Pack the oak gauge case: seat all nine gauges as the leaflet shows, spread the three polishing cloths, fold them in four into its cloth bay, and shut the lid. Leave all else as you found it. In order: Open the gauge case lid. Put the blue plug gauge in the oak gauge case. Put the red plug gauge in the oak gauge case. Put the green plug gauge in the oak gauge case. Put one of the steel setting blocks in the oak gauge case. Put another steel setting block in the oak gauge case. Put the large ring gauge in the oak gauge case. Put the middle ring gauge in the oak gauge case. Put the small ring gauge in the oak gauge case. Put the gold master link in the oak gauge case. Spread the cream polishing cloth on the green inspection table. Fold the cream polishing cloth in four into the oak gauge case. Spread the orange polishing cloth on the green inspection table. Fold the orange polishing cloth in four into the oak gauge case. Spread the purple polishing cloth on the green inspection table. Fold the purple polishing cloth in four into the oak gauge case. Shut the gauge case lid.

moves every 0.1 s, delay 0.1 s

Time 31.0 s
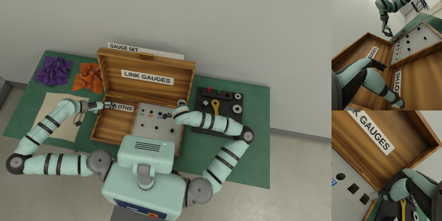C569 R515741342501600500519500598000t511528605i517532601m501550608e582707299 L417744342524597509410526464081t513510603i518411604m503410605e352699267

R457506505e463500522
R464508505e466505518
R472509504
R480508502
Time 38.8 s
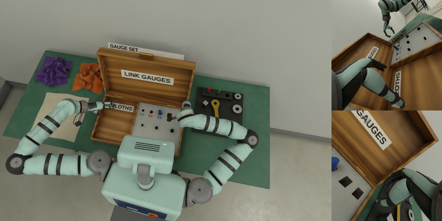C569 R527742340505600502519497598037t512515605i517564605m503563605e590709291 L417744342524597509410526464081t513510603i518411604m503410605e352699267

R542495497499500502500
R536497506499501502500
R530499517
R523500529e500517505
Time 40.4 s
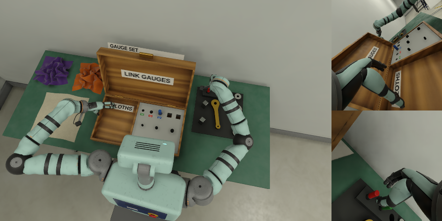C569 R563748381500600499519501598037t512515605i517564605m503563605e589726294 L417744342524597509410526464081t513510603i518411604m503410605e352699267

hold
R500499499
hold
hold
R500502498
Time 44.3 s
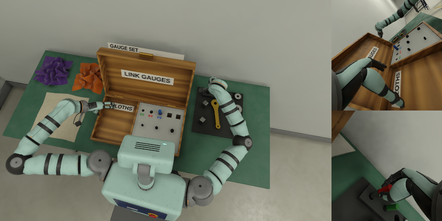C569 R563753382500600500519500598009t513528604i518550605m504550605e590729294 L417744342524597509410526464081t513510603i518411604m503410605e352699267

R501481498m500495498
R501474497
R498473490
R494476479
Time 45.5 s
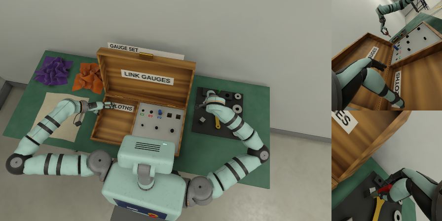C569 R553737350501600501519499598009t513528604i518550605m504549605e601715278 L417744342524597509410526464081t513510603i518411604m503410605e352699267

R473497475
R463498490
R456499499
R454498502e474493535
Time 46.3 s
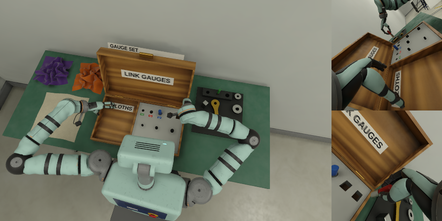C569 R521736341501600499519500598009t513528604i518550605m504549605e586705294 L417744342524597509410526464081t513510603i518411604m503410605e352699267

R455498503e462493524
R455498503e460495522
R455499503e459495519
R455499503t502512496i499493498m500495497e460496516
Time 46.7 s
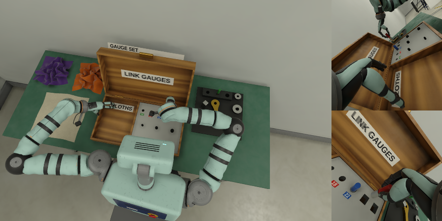C569 R500736343501600499519500598009t513528604i518550605m504549605e568700305 L417744342524597509410526464081t513510603i518411604m503410605e352699267

R458502504e461501514
R463509506e464509513
R473516507
R485522506
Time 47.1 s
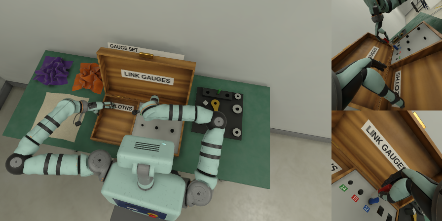C569 R481738346501600499519501598009t513528604i518550605m503549604e551699311 L417744342524597509410526464081t513510603i518411604m503410605e352699267

R494521504
R499517501
R501511499
R501504499
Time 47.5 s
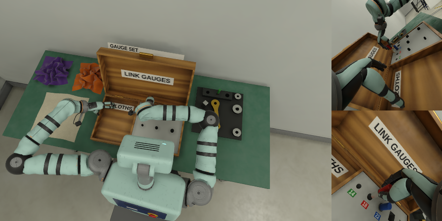C569 R477747348500600500519500598009t513528604i518550605m503549604e546705313 L417744342524597509410526464081t513510603i518411604m503410605e352699267

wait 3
R501498498
hold
hold
R501499498501500501500
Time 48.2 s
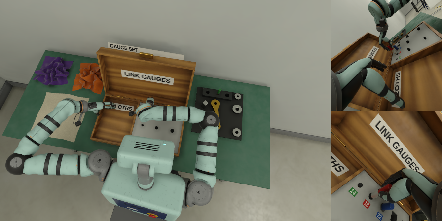C569 R477749348500600500519500598009t513528604i518550605m503549604e547706313 L417744342524597509410526464081t513510603i518411604m503410605e352699267

R501500498
R501500498501500502500
R501501497502500502500
R501502497502500502500
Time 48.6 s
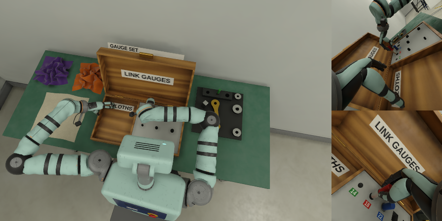C569 R477749348498600501519499598009t513528604i518550605m503549604e548707314 L417744342524597509410526464081t513510603i518411604m503410605e352699267

R501503497
R501503498
R501503499
R500502499
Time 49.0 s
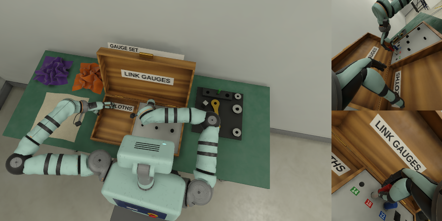C569 R477752347497600503519498598009t513528604i518550605m503549604e549709314 L417744342524597509410526464081t513510603i518411604m503410605e352699267

hold
hold
hold
R501499498
R501501499
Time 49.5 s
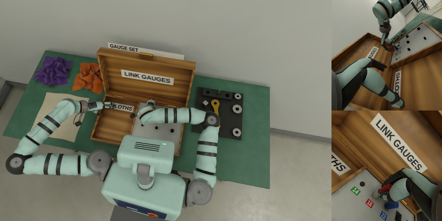C569 R477752347497600503519498598009t513528604i518550605m503549604e548709314 L417744342524597509410526464081t513510603i518411604m503410605e352699267

R501502499
R501503498t500511496
R501505498
R501506499
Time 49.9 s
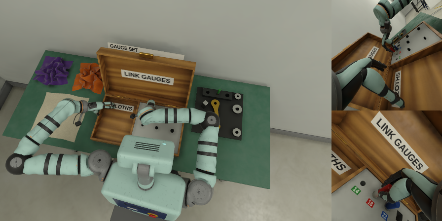C569 R477754347497600503519498598009t513528604i518550605m503549604e549710314 L417744342524597509410526464081t513510603i518411604m503410605e352699267

R500506499e499512502
R500506498e501510501
R501505498e501507501
R501504499e500506501
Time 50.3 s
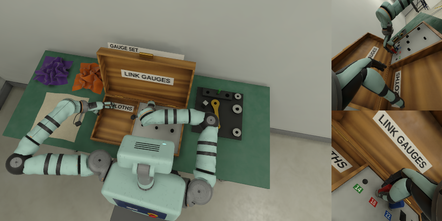C569 R477758347497600502519498598009t513528604i518550605m503549604e549713314 L417744342524597509410526464081t513510603i518411604m503410605e352699267

R501503499
R501500499
hold
R501499498
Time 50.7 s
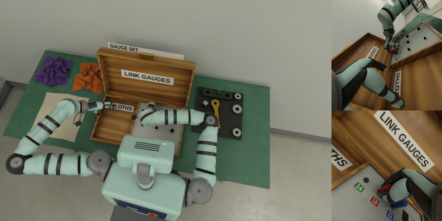C569 R477759347497600503519498598009t513528604i518550605m503549604e549715315 L417744342524597509410526464081t513510603i518411604m503410605e352699267

hold
hold
R500498499t501509498i499494498m500497499
Rt500503499i500498499m500499499
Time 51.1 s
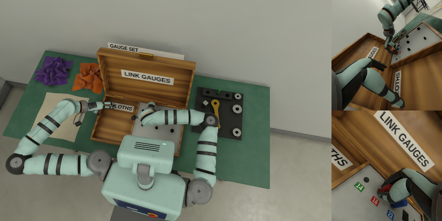C569 R477760347497600503519498598009t513528604i518550605m503549604e549715315 L417744342524597509410526464081t513510603i518411604m503410605e352699267

Rt500499500i500501500m500501500
R501498498t500499500i500502500m500501500
Rt500499500i500502500m500502500
R501498499t500498500i500502500m500503500
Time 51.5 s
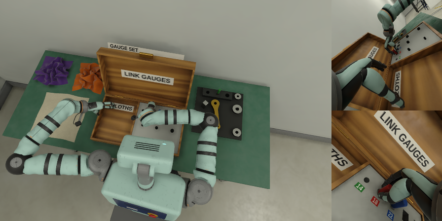C569 R477759347497600503519498598012t513526604i518552605m503550604e549715315 L417744342524597509410526464081t513510603i518411604m503410605e352699267

Rt500494500i500506500m500507500
Rt500490500i500510500m500510501
Rt500492500m500509501
hold
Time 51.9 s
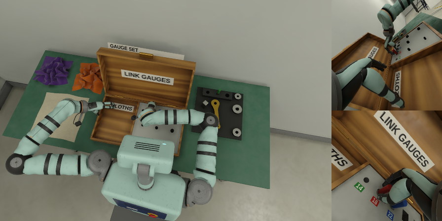C569 R477759347497600503519498598023t513521604i518557605m503556604e549715315 L417744342524597509410526464081t513510603i518411604m503410605e352699267

Rt500498500
R501495498
R501489498m500501500
R501482499
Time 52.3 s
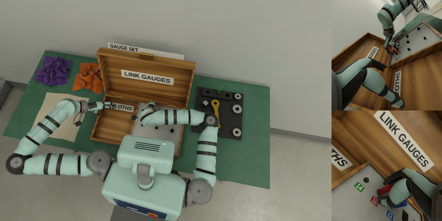C569 R477759347497600502519498598033t512516604i518563605m503562605e549714315 L417744342524597509410526464081t513510603i518411604m503410605e352699267

R501475499
R505472498
R513473496
R524478495
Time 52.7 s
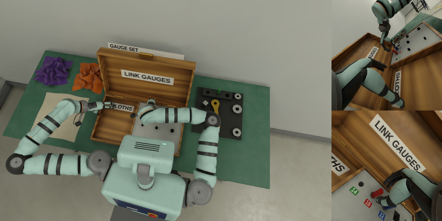C569 R478749347497600503519498598034t512516604i518563605m503563605e549708313 L417744342524597509410526464081t513510603i518411604m503410605e352699267

R535487494e530499491
R541493492499500499500e538503488
R544496492e540504485
R545496492e538507483
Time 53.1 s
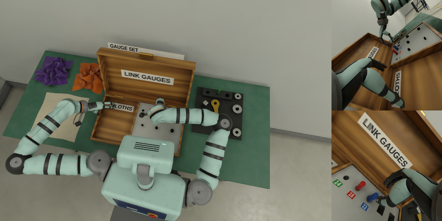C569 R492743345497600503519498598034t512516604i518563605m503563605e563705309 L417744342524597509410526464081t513510603i518411604m503410605e352699267

R545497492499500499500
R544497492
R544496491499500499500
R544496491
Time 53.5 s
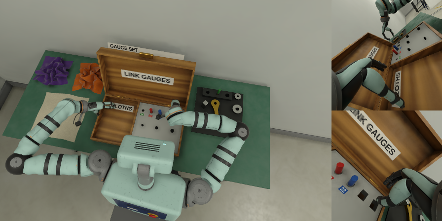C569 R511742342497600502519498598034t512516604i518563605m503563605e580707300 L417744342524597509410526464081t513510603i518411604m503410605e352699267

R544497492499501498500
R544497492e529510470
R544496492499500499500
R544496494
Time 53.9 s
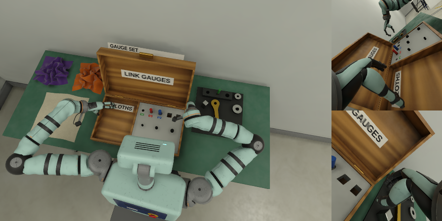C569 R530741338499600501519499598034t512516604i518563605m503563605e595710286 L417744342524597509410526464081t513510603i518411604m503410605e352699267

R542497498499500499500
R538498507
R532499519
R528501529
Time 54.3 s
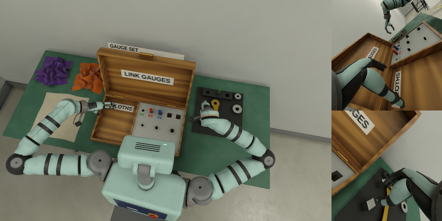C569 R549740339499600500519500598034t512516604i518563605m503563605e604713272 L417744341524597509410526464081t513510603i518411604m503410605e352699267

R526501534
R525501535
R525501535
R525501535
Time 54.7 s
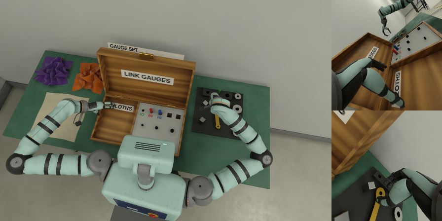C569 R561741353499600499519501598034t512516604i518563605m503563605e603718275 L417744342524597509410526464081t513510603i518411604m503410605e352699267

R524501536
R523502535
R522503533
R519509528
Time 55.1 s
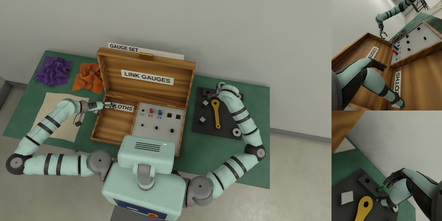C569 R572742369499600499518502598034t512516604i518563605m503563605e599722283 L417744342524597509410526464081t513510603i518411604m503410605e352699267

R512520519
R506527510
R502529504
R501525500
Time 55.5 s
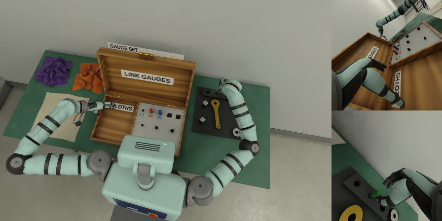C569 R578751378500600499519501598034t512516604i518563605m503563605e596727287 L417744342524597509410526464081t513510603i518411604m503410605e352699267

R500519499
R499512499
R499505499
hold
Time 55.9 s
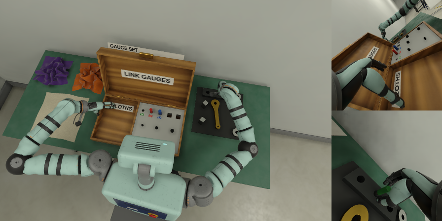C569 R578760379500600500519500598034t512516604i518563605m503563605e596731286 L417744342524597509410526464081t513510603i518411604m503410605e352699267

R500498498
hold
Rt500505500i500496500m500495500
hold
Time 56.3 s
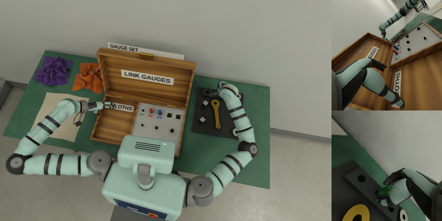C569 R578761378500600500519500598034t512516604i518563605m503563605e596732286 L417744342524597509410526464081t513510603i518411604m503410605e352699267

R499498499t500505500i500496500m500495500
Rt500504500i500496500m500495500
Rt500504500i500496500m500496500
Ri500496500m500497500
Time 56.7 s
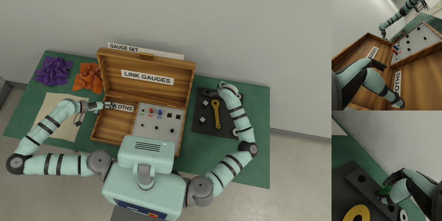C569 R578760379500600500519500598024t513521604i518558605m503557605e596732286 L417744342524597509410526464081t513510603i518411604m503410605e352699267

Ri500499500m500499500
Rt501506498i500497499m500498499
Rt500501500i500501500m501500500
Rt500504499i500497500m500498500
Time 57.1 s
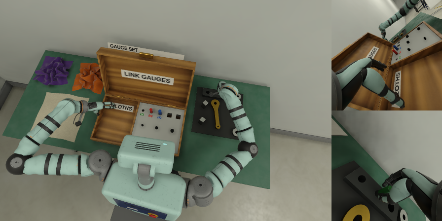C569 R578760379500600500519500598017t513525604i518555605m503554605e596732286 L417744342524597509410526464081t513510603i518411604m503410605e352699267

Rt500507498i500495499m500497499
Rt500499500i500500501m500500501
Rt500497501i500501500m500501500
Rt500495502i500502501m500502501
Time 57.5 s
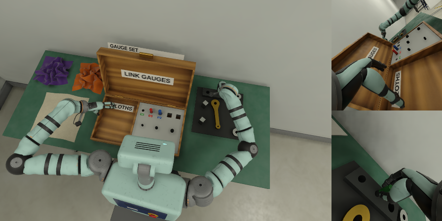C569 R578760379500600500519500598010t513529603i518552605m503552605e596732286 L417744342524597509410526464081t513510603i518411604m503410605e352699267

Rm500501500
hold
hold
Rt500506500i500494500m500495500
Rt500507500
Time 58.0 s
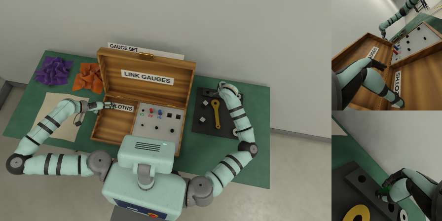C569 R578760379500600500519500598017t513525605i518554606m504554605e596732286 L417744342524597509410526464081t513510603i518411604m503410605e352699267

Ri500494500m500495500
Rt500504499i500497499m500499500
Rt501508497i499495498m500499499
Rt501510496i499494497m500498498
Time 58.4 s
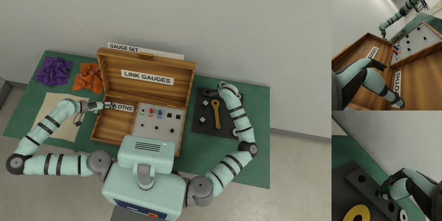C569 R578760379500600500519500598009t513529605i518549606m503550606e596732286 L417744342524597509410526464081t513510603i518411604m503410605e352699267

Rt501509497
Rt501511496i500492497m500497498
Rt501512496
Ri500491497m500496499
